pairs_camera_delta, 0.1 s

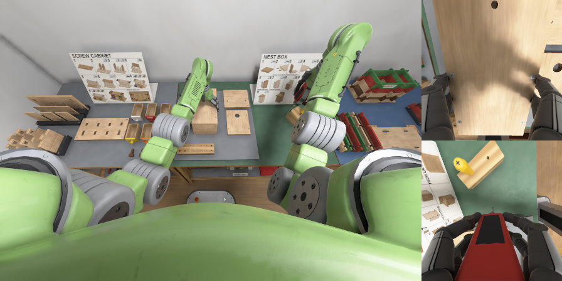R 415 -197 651, 1 41 91, -18 90 -40, 34, tips 19 -24 146, 18 26 145, -18 27 146, -18 -23 145. L -35 -192 817, 0 42 91, 100 -1 0, 126, tips 19 76 144, 18 -74 145, -18 -74 145, -18 76 144. Base. Head 0 65. Camera 788, 0 -42 -91

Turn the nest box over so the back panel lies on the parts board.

R: position x=+0 y=+0 z=-1 grip=-15 thumb thumb_x=-1 thumb_y=+40 thumb_z=-23 index index_x=+0 index_y=-52 index_z=-34 middle middle_x=+0 middle_y=-54 middle_z=-35 ring ring_x=+0 ring_y=+50 ring_z=-33 | L: position x=-1 y=+0 z=-2 rotation rx=-0.2 ry=-0.1 rz=+0.0 grip=-6 thumb thumb_x=+0 thumb_y=-47 thumb_z=+5 index index_x=+0 index_y=+73 index_z=-2 middle middle_x=+0 middle_y=+73 middle_z=-2 ring ring_x=+0 ring_y=-74 ring_z=-1 | base forward=+0 left=+0 turn_left=+0.0
